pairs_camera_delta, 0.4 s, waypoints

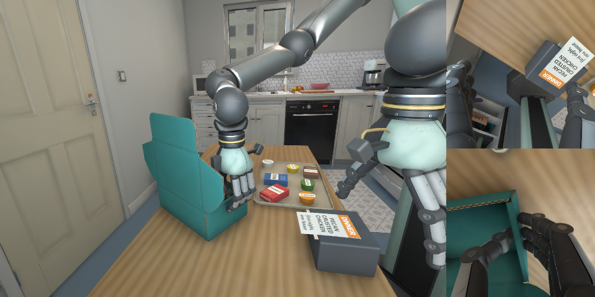R 26 129 526, 4 94 33, 65 22 -73, 4, tips 0 -15 144, 23 5 146, 0 6 147, -23 8 147. L 240 98 313, 4 95 32, -33 -29 90, 126, tips 0 76 145, 23 -74 147, 0 -74 147, -23 -74 147. Base. Camera 359, -4 -95 -32

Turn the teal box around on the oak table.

R: position x=-20 y=-4 z=+14 rotation rx=+0.7 ry=+16.8 rz=+5.8 grip=-4 thumb thumb_x=+0 thumb_y=+15 thumb_z=-7 index index_x=+0 index_y=-6 index_z=-3 middle middle_x=+0 middle_y=-9 middle_z=-3 ring ring_x=+0 ring_y=-11 ring_z=-5 | L: position x=-1 y=+0 z=+0 rotation rx=+0.0 ry=+0.0 rz=+0.1 | base forward=+0 left=+0 turn_left=+0.0
